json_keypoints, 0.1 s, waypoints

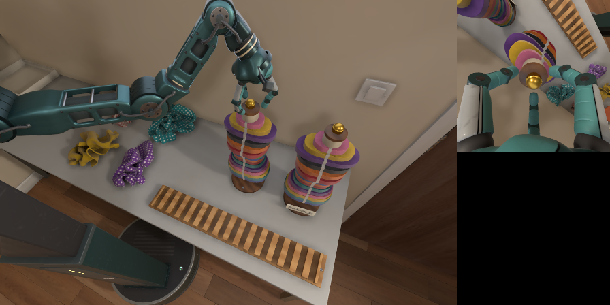R 222 -587 1251, -1 1 -100, 15 99 1, 60, tips 0 -39 152, 33 19 152, -33 19 153. Base. Camera -260 -562 1692, 57 6 -82, 2 -100 -6
{"arm": {"points": [222.6, -588.1, 1371.2, 215.7, -626.7, 1250.9, 228.1, -547.4, 1251.5], "thumb": [0.0, -38.6, 152.3], "index": [33.2, 19.2, 152.4], "middle": [-33.2, 19.2, 152.7]}, "base": [0.0, 0.0, 0.000]}

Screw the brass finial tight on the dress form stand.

{"arm": {"points": [223.4, -586.5, 1371.6, 216.4, -623.2, 1251.7, 227.8, -549.9, 1251.6], "thumb": [0.0, -33.6, 152.3], "index": [29.2, 17.2, 152.4], "middle": [-28.2, 16.2, 152.7]}, "base": [0.1, 0.0, 0.000]}
